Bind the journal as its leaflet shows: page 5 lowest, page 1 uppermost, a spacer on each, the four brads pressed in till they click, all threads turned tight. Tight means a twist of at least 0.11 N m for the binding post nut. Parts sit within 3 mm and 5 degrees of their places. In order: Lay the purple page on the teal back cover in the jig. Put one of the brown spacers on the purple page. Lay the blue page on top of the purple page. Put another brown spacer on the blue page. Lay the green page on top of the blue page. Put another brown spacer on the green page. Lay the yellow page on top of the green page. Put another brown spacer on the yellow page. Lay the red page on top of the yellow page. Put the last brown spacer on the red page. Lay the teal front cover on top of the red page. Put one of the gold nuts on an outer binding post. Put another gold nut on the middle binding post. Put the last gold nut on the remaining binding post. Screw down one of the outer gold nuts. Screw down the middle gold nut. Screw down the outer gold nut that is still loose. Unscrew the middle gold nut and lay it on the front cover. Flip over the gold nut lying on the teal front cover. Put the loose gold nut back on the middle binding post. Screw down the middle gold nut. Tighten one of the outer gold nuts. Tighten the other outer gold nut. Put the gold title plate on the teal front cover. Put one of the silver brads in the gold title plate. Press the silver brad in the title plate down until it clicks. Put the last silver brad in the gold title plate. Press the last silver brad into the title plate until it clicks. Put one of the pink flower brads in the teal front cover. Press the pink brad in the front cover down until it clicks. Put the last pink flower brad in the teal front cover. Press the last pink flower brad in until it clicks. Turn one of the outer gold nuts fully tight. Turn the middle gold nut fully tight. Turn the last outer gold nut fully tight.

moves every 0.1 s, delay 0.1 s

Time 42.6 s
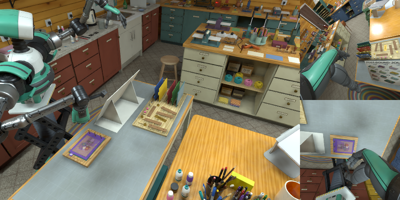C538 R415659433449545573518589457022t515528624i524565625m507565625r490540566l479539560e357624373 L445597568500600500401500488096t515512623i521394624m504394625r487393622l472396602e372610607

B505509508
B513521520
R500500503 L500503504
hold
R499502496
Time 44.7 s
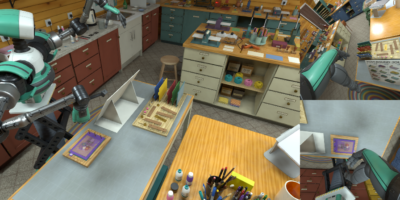C538 R415659434449545573518589458022t515528624i524565625m507565625r490540566l479539560e357624374 L445597569499600500401499488096t515512623i521394624m504394625r487393622l472396602e371610608

B482512500
L493500505 B491507502
B502506511
B513512527
B520521545
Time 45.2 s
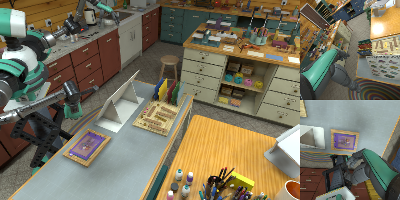C538 R405658439449546573519588457022t515528624i524565625m507565625r490540566l479539560e352624378 L433596574501600500401501487096t515512623i521394624m504394625r487393622l472396602e363610612

B524527559
B525531569
B523533573
B521531570
B519527561
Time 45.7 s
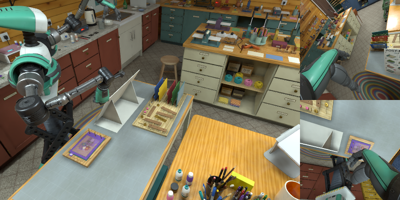C538 R430659475435545561526589462022t515528624i524565625m507565625r490540566l479539560e385624402 L430598613499600500406499467096t515512623i521394624m504394625r487393622l472396602e349610634

B515521549
B510515534
B505507517
B507502513
B514502523
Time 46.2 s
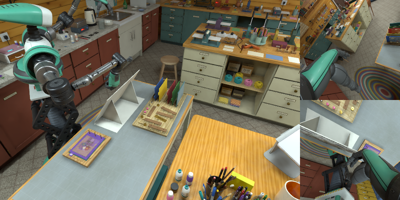C538 R436659503426546550532588466022t515528624i524565625m507565625r490540566l479539560e405624423 L415598639500600499412499453096t515512623i521394624m504394625r487393622l472396602e337610646

B523505542
B530509556
B536513566
B538514571
B537514571
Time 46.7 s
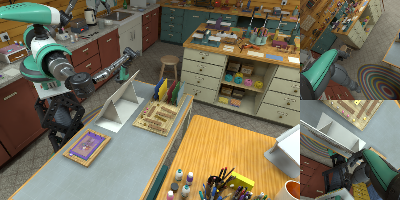C538 R448659525420545539537589472022t515528624i524565625m507565625r490540566l479539560e428624443 L407597657500600500419500441096t515512623i521394624m504394625r487393622l472396602e329610654

B533512565
B528509553
B520506539
B511503521
hold
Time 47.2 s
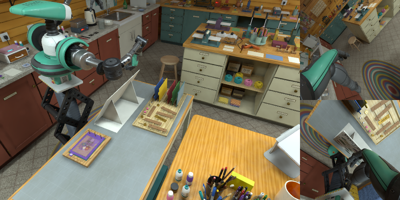C538 R457659563414546521542589480022t515528624i524565625m507565625r490540566l479539560e454624478 L390598683500600500433499425096t515512623i521394624m504394625r487393622l472396602e313610663

hold
hold
hold
hold
hold
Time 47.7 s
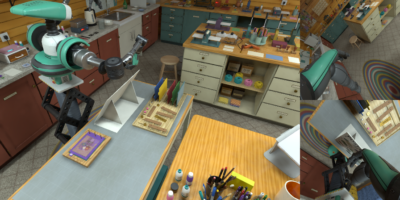C538 R457659563413546521542589481022t515528624i524565625m507565625r490540566l479539560e455624480 L389597683500600500434500425096t515512623i521394624m504394625r487393622l472396602e312610664

hold
hold
hold
R516488490504495497500t500496500i500504500m500504500
R532477481508490494500t500491500i500509500m500509500
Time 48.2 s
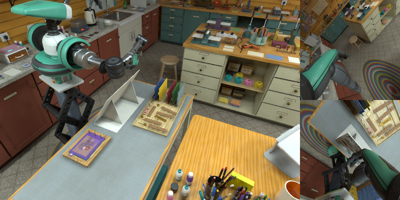C538 R457659564413545521542589480022t515528624i524565625m507565625r490540566l479539560e455624480 L389597684500600500434500425096t515512623i521394624m504394625r487393622l472396602e313610664

R545477475511487492500
R548488473511485491500
R550498473509484491500i500501500
R550506474508484491500
R550513476507484491500
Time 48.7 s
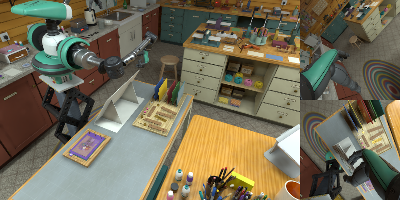C538 R475651554416553512553585503039t515520624i524574625m507574625r490540566l479539560e454623479 L389597684500600500434500425096t515512623i521394624m504394625r487393622l472396602e313610664

R549519477507484490500
R548523478506483490500
R547526479505483490500
R545530479505483490500
R543533480505483490500
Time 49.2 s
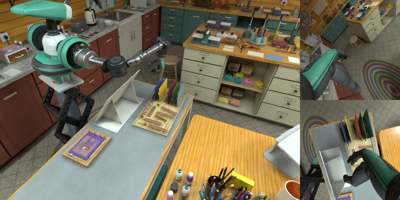C538 R503660542425566495561573532040t515520624i524574625m507574625r490540566l479539560e458625485 L389597684500600500434500425096t515512623i521394624m504394625r487393622l472396602e312610664

R540536480505483489500
R538539482506483489500
R534541482506483488500
R531543482506484488500e504506512
R526544483507484487500
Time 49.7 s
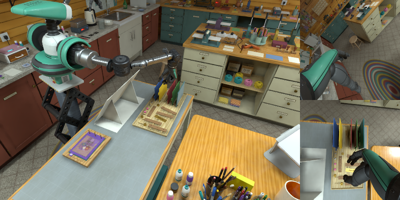C538 R524678532440578483559558556040t515520624i524574625m507574625r490540566l479539560e462629494 L389597684500600500434500425096t515512623i521394624m504394625r487393622l472396602e312610664

R522544484507485487500
R516546485508485486500
R511545485508486486500
R505545485509487485500
R500544487510488485500
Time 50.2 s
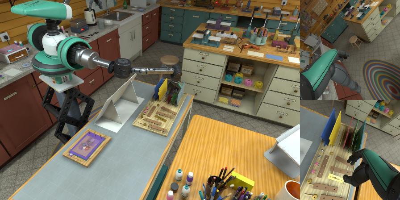C538 R535700524463591481552537577040t515520624i524574625m507574625r490540566l479539560e462634495 L389597684500600500434500425096t515512623i521394624m504394625r487393622l472396602e312610664

R494543488510490484500
R489542489510491484500
R484542489511492484500
R482540490510493485500
R488527493507496490500
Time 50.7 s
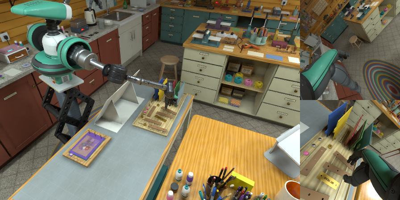C538 R532721519491599494544509590040t515520624i524574625m507574625r490540566l479539560e456636483 L389597684500600500434500425096t515512623i521394624m504394625r487393622l472396602e313610664

R495512497503498495500
hold
hold
hold
R499513503
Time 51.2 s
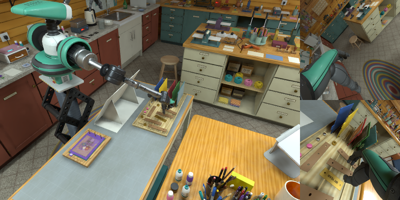C538 R530728517500600500541500591040t515520624i524574625m507574625r490540566l479539560e454635480 L389597684500600500434500425096t515512623i521394624m504394625r487393622l472396602e313610664

R499524506
R499528506500500501500
R500521503
R500517502
R499513501
